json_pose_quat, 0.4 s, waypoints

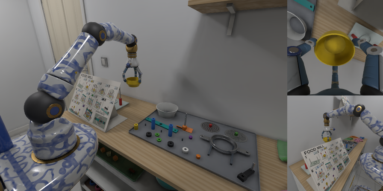R 635 94 240, 4 -1 -100, 11 99 0, 100, tips 0 -59 147, 49 27 147, -50 29 147. Base. Camera -90 -508 504, 75 54 -38, 58 -81 0
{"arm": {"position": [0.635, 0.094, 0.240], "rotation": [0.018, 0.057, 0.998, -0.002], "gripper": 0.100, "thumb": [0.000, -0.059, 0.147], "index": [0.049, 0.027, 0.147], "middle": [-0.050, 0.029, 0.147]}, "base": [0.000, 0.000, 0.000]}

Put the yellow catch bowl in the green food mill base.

{"arm": {"position": [0.635, 0.093, 0.240], "rotation": [0.018, 0.057, 0.998, -0.001], "gripper": 0.085, "thumb": [0.000, -0.051, 0.147], "index": [0.038, 0.021, 0.146], "middle": [-0.039, 0.022, 0.146]}, "base": [0.001, 0.020, -0.001]}
